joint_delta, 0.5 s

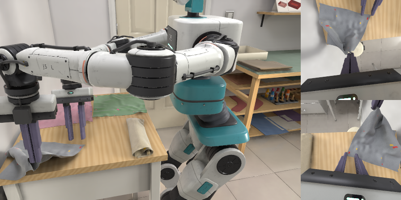R joints 79 -10 -81 52 -93 76 -28, 493 179 839, -5 35 -94, 100 -2 -6, 30. L joints 98 50 -97 76 94 -87 -54, 554 356 896, 5 1 -100, -98 -18 -5, 2. Torso joints 305. Base. Camera 292 841 1270, -7 -91 -41, -100 8 0

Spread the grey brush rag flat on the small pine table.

R484473487459492484484504 L500500500500500500499498
